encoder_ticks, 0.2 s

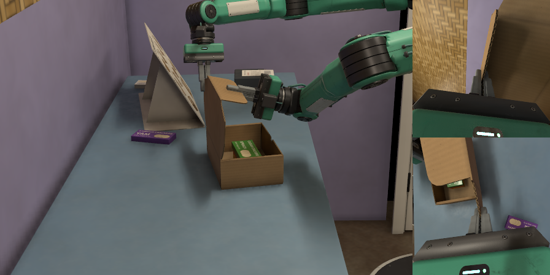R joints 81 32 -78 67 97 -79 -57, 747 -176 186, 5 39 -92, 100 -1 5, 2. L joints 84 12 -120 94 -25 -94 31, 703 -7 223, 97 -2 26, 26 -1 -97, 2. Torso joints 634. Base. Camera 987 1602 727, -12 -92 -36, -99 15 -4
2965,2413,1164,2813,3153,1154,1397,2,3004,2179,679,3122,1767,975,2399,2,634,0,0,2048

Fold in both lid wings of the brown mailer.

2964,2413,1165,2810,3157,1152,1395,0,2957,2164,674,3053,1651,937,2419,0,634,0,0,2048
